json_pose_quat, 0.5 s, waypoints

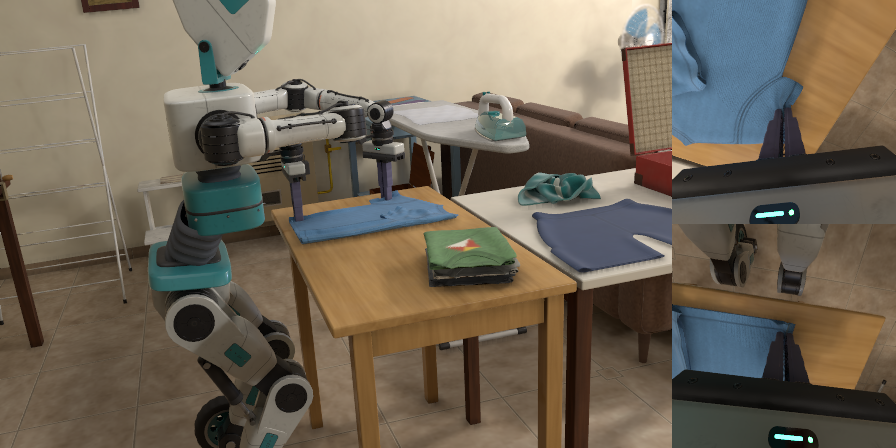R 252 115 14, 0 0 -100, 1 100 0, 4. L 541 180 15, 0 0 -100, -52 85 0, 4. Base. Camera -39 -1706 582, 20 93 -31, 97 -24 -9
{"right": {"position": [0.252, 0.115, 0.014], "rotation": [0.001, -0.004, -1.000, 0.000], "gripper": 0.004}, "left": {"position": [0.541, 0.180, 0.015], "rotation": [0.000, -0.272, 0.962, 0.002], "gripper": 0.004}, "base": [0.000, 0.000, 0.000]}

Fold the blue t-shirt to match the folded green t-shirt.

{"right": {"position": [0.252, 0.114, 0.013], "rotation": [0.001, -0.004, -1.000, 0.001], "gripper": 0.001}, "left": {"position": [0.541, 0.179, 0.015], "rotation": [0.002, -0.267, 0.964, 0.000], "gripper": 0.001}}
